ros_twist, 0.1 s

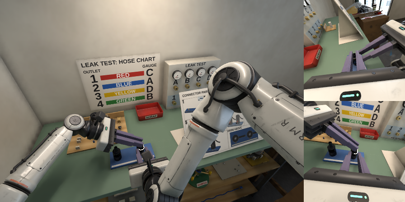R 517 -65 60, 89 4 -46, 4 -100 -1, 24. L 549 -61 83, -6 -86 -51, -100 7 0, 12. Base. Camera 156 -20 558, 80 -19 -56, -23 -97 0

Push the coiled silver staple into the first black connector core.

right_twist: {linear: {x: -0.018, y: 0.005, z: -0.005}, angular: {x: 0.00, y: 0.00, z: 0.00}}
right_gripper: {position: 0.018}
left_twist: {linear: {x: 0.000, y: 0.000, z: 0.000}, angular: {x: 0.00, y: 0.00, z: 0.00}}
left_gripper: {position: 0.008}
cmd_vel: {linear: {x: 0.000, y: 0.000}, angular: {z: 0.00}}
